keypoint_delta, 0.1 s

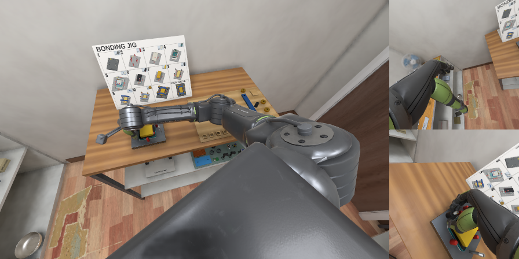R -273 533 328, 0 100 0, -70 0 71, 26, tips 15 26 124, 24 67 125, 6 67 125, -10 41 64, -22 40 58. L -522 104 15, 0 100 0, 60 0 -80, 96, tips 15 12 123, 21 -106 124, 4 -106 125, -13 -107 122, -28 -104 102. Base. Head -37 56. Camera 581, 0 83 56, 100 0 0

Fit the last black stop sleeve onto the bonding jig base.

R504475502505499496499499503t500500500i500500500m500500500r500500501l500500501 B500500500
